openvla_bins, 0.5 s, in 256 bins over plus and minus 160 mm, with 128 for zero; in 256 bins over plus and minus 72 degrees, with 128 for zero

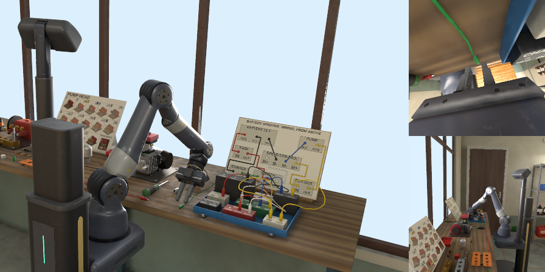R -86 242 1533, -35 83 -43, 90 17 -40, 25. Base. Camera 674, 7 -96 -26

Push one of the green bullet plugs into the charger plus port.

129 139 128 128 128 128 57 128 128 128
